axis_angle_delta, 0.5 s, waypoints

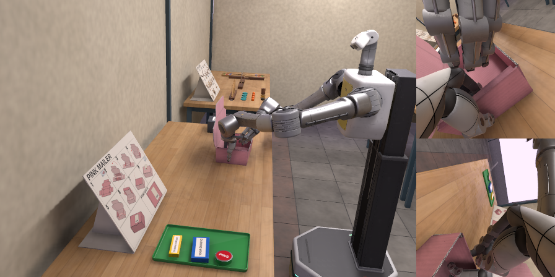R 593 97 121, 66 12 -75, -4 99 12, 5, tips 16 37 134, 25 55 135, 6 63 136, -11 58 132. L 655 111 29, 9 2 -100, 7 100 3, 3, tips 17 -42 132, 24 -61 134, 7 -61 133, -11 -62 131. Base. Camera 523 1815 784, 13 -92 -36, -99 -15 3

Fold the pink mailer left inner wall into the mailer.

right position: -0.2 1.6 -0.2; rotation: 0.34 -0.94 0.00 1.0; gripper: 0.0; thumb: 0.1 1.3 -0.2; index: -0.1 -0.4 -0.1; middle: 0.0 -0.8 -0.1; ring: 0.0 -0.2 0.0
left position: 0.0 0.1 -0.5; rotation: 0.40 0.86 0.32 0.2; gripper: 0.0; thumb: 0.1 -2.8 -1.3; index: -0.2 1.5 -0.6; middle: -0.1 0.7 -0.3; ring: 0.0 0.3 -0.1
base: 0.0 0.0 0.0
